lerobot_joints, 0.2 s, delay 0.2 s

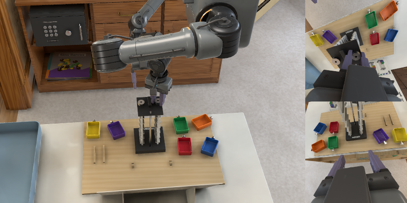R joints 1 54 -47 108 -46 -4 11, 244 -131 156, -4 71 -71, 100 7 0, 74. L joints 88 8 -125 132 -64 -25 89, 205 72 262, 0 0 -100, -87 50 0, 25. Torso joints 677. Base. Camera 352 1223 1449, -8 -69 -72, -100 9 1
{"right_j1.pos": 1.1, "right_j2.pos": 53.6, "right_j3.pos": -47.1, "right_j4.pos": 108.2, "right_j5.pos": -45.8, "right_j6.pos": -4.1, "right_j7.pos": 10.7, "right_grip.pos": 79, "left_j1.pos": 87.7, "left_j2.pos": 7.8, "left_j3.pos": -124.9, "left_j4.pos": 132.2, "left_j5.pos": -63.7, "left_j6.pos": -24.8, "left_j7.pos": 89.3, "left_grip.pos": 27, "t1.pos": 677.2, "forward.pos": 0.0, "left.pos": 0.0, "turn_left.pos": 0.0}

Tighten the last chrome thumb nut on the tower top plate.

{"right_j1.pos": 1.1, "right_j2.pos": 53.6, "right_j3.pos": -47.1, "right_j4.pos": 108.2, "right_j5.pos": -45.8, "right_j6.pos": -4.1, "right_j7.pos": 10.6, "right_grip.pos": 79, "left_j1.pos": 91.0, "left_j2.pos": 5.0, "left_j3.pos": -127.9, "left_j4.pos": 132.3, "left_j5.pos": -59.5, "left_j6.pos": -23.7, "left_j7.pos": 39.7, "left_grip.pos": 17, "t1.pos": 677.6, "forward.pos": 0.0, "left.pos": 0.1, "turn_left.pos": 0.0}
